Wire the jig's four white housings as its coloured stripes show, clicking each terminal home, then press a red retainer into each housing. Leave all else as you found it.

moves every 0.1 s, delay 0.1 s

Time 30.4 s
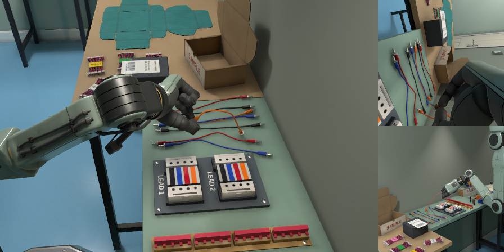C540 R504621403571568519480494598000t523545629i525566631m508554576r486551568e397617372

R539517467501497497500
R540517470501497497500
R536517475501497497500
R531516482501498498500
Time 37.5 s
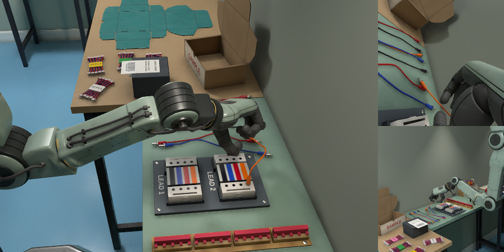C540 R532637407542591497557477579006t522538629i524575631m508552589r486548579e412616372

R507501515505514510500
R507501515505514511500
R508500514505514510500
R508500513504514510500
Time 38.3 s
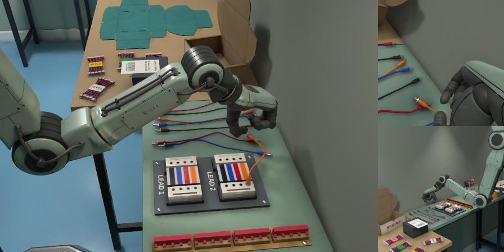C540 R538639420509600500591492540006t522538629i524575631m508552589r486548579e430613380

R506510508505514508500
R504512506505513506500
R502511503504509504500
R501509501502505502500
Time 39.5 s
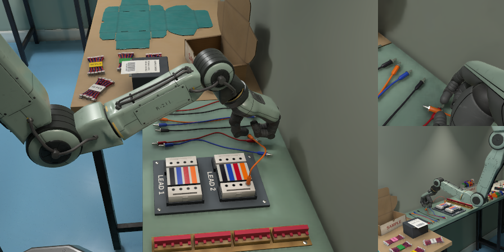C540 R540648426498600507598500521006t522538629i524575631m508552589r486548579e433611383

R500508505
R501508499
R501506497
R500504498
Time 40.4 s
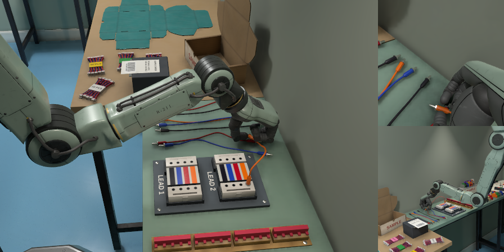C540 R540652426498600507598500521006t522538629i524575631m508552589r486548579e433611383

Ri501495500
Rt500503500i501494499
Rt500502500i501495500
Rt500502500i501495500
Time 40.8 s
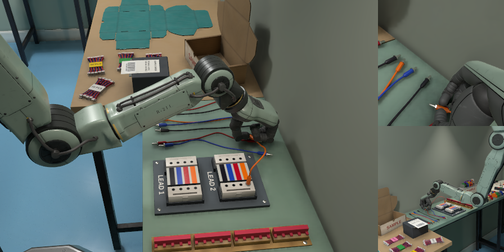C540 R540652426498600507598500521000t522543629i525568631m508552589r486548579e433611383

Rt500503500i500495500
Rt500499500i500499500
Rt500501499i500498498m500500499r500500499
Rt501503498i501497497m500500496r500500496
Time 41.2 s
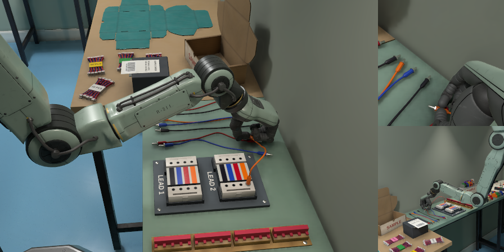C540 R540651426498600507598500521000t522543629i525565631m508552589r486548579e433611383

hold
Rt500505498i500496498m500500496r500500496
Rt500503499i500497499m500500496r500500497
Ri500498499m500500496r500501497
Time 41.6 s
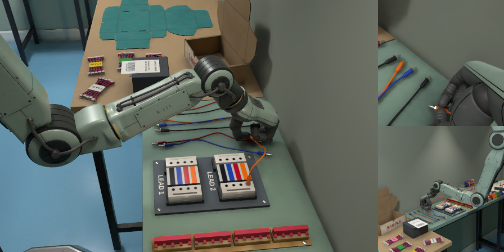C540 R540652426498600507598500521000t522544628i525565631m508552584r486549574e433611383

hold
hold
hold
hold
R500497500
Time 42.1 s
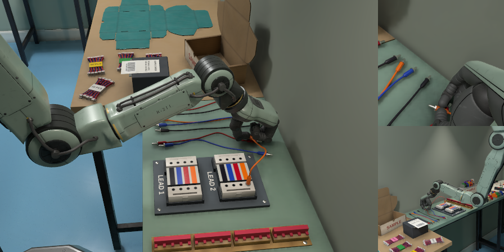C540 R540652426498600507598500521000t522544628i525565631m508552581r486549572e433611383

R500494500
R500491500
R500488500
R500485500
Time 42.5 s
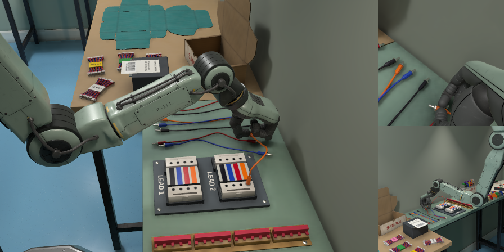C540 R540649426498600507598500521000t522544628i525565631m508552581r486549572e433611383

R500485500
R500489500
R500494500
hold
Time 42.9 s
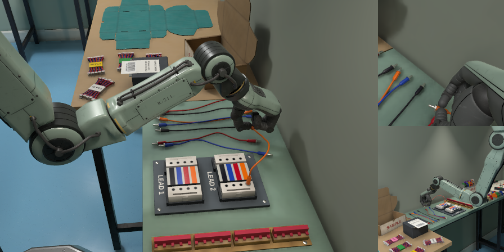C540 R540643426498600507598500521000t522544628i525565631m508552581r486549572e435611383

hold
hold
R499495500497496498500t500503499i501496498m500501500
R499489500494493495500m500501498r500501498
R498486501493490493500t500504499m500501497
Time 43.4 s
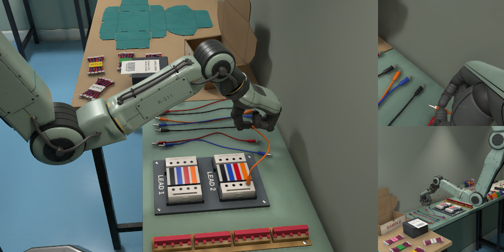C540 R540641426501600504597498525000t522544628i525565631m508553581r486550572e434611384

R498484501492487493500r500501497
R498483500491486492500m500500498
R498484500492486491500
R497486500493486492500i501495497m500500499
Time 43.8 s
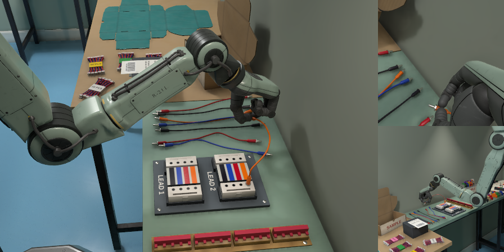C540 R540635426511599494591492542000t522544629i525565631m508553578r486551569e433611383

R497487499494485492500r500501499
R498489498494484491500
R498490497495485491500t501504498m500501499
R496492496495485492500t501505497i501494496
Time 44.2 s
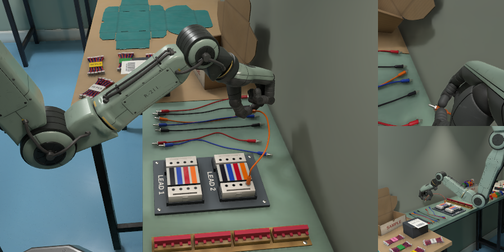C540 R539629425527595488577486563000t522544629i525565631m508553577r486551568e430613382

R495494494495484492500t501506497i501493496
R495496492496484492500t500507497i501492496m500500499r500500499
R494498490497484492500t500508496i501492495
R492500489497484491500t501509496i502491495
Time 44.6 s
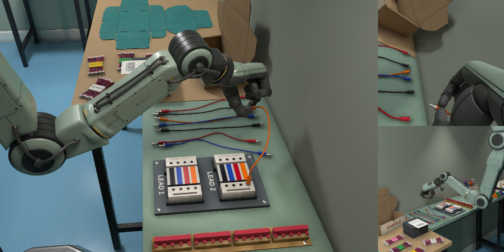C540 R537626422544589491554482582000t522544629i525564631m508554576r486552568e424614378

R491501487497484491500
R491504485497484492500
R491505484498484492500t501507496i501492495
R491506484498484491500t501508496i501491495
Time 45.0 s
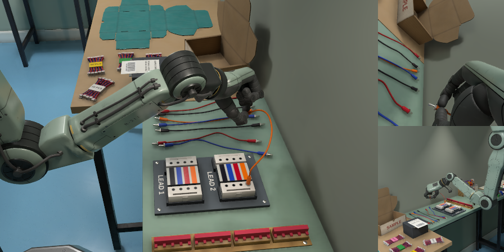C540 R534626417557582500529480593000t522544629i526564631m508554576r486552567e417616374

R491507484498483491500
R493508483498483491500
R494510483499484492500
R496510484499484492500
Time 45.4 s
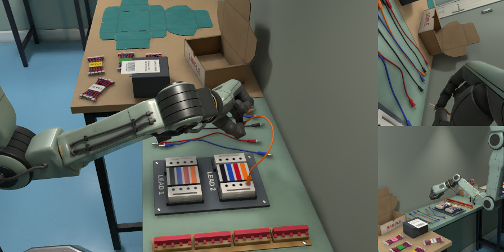C540 R531628411566574512505480598000t522544629i526564631m508554576r486552567e414616372

R498511484499484491500
R500512485500485492500
R502512487500486493500
R503509491500490494500t501507496i500493495
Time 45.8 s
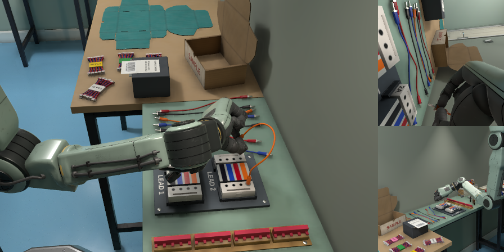C540 R530633405570565529479481596000t522544629i526564631m508554576r486552567e417616370

R503506494500494497500t501506497i500494496
R501503497499497499500t500503498i500496497
hold
Ri501496498r500500501
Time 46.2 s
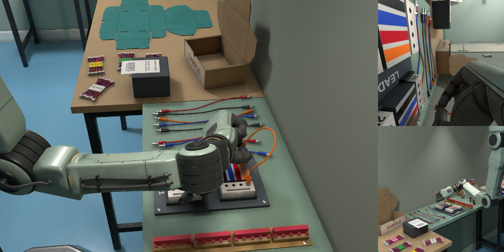C540 R531635402571560537467483593000t522544629i525564631m508554576r486552567e421615368

R500500500m500500501
hold
hold
hold
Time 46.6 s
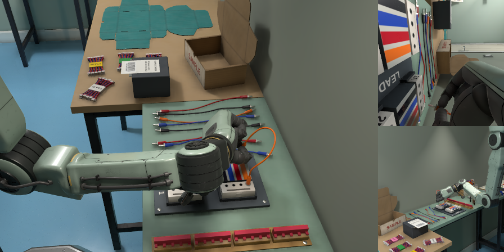C540 R531636402571561536467483593000t522544628i525564631m508554577r486552568e421615368

hold
R500501500498503495500
R499502501496506490500
R499502501495507488500t501504498
R499503501495507488500
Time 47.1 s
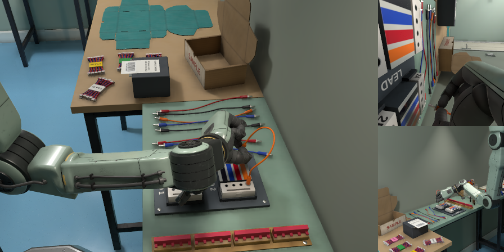C540 R531636402578555530471490595000t522544628i525564631m508554577r486552568e413616370

R499503501495507488500
R499503501494506489500t501505498i501495497m500500499
R499504501496503493500r500500499
R500505500t500504499i500496498
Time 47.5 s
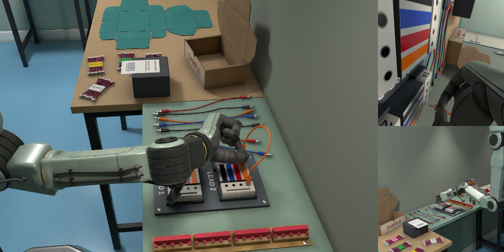C540 R532637402588544519479501598000t522544628i525564631m508554577r486552568e405617371

R500506500
R500505500m500500501r500500501
R499504500t501504498
R498503500
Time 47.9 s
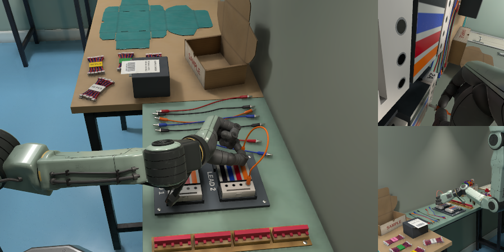C540 R531639402589542518479502598000t522544629i525565631m508554576r486552568e404617371

R498503500i501495497
Rt501505498r500500499
Rt501506497i501494496m500500499
Rt501507497i501493496
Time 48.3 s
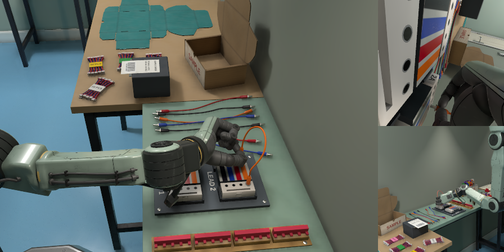C540 R531639402589542518479502598000t522544629i525565631m508554577r486552568e403617371

Rt502510495i502490494
R500503500t503516492i504485490m500500501r500500501
R500505500t503519489i504481487
R499507500
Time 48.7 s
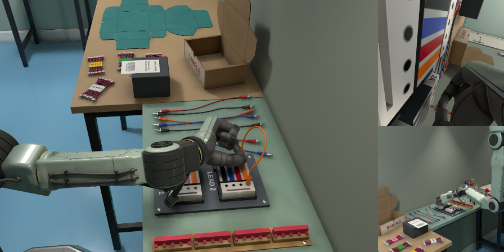C540 R531640402589542518479502598000t522544629i525565631m508554576r486552568e404617371

R499508500t503520488i504480486m500500499r500500499
R499510500
R499512500i504480486
R499513500
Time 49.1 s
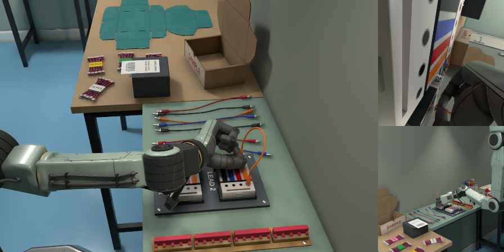C540 R531642402589541518479502598000t522545629i525565631m508554576r486552567e403617371

R499515500500500501500
R499517500
R499518500
R499515500
